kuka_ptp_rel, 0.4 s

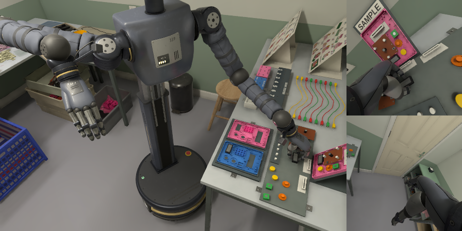R joints 53 124 -32 139 104 -58 31, 330 -370 1266, 0 0 -100, 100 0 0, 96, tips 15 -12 123, 21 106 124, 4 106 125, -13 107 122, -28 104 102. L joints 18 24 -17 77 -1 -64 51, 582 359 823, 0 0 -100, -82 -57 0, 11, tips 15 -28 124, 15 -66 126, 6 -43 74, -10 -41 66, -21 -39 60. Torso joints 825. Base. Camera 900 -399 1740, -65 33 -68, 51 86 -7

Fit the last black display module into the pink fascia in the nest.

R: PTP_REL {A1 0.08, A2 0.05, A3 -0.06, A4 0.02, A5 0.04, A6 0.02, A7 -0.05}
L: PTP_REL {A1 -0.03, A2 0.15, A3 0.14, A4 0.78, A5 0.18, A6 -0.70, A7 -0.17}
L: GRIP(0.0)
L: SET_thumb({thumb_x 0.1, thumb_y -3.7, thumb_z -0.8})
L: SET_index({index_x 0.0, index_y 3.2, index_z -0.7})
L: SET_middle({middle_x -0.4, middle_y 0.2, middle_z -2.5})
L: SET_ring({ring_x 0.1, ring_y 0.1, ring_z -2.4})
L: SET_little({little_x -0.4, little_y -0.1, little_z -2.6})
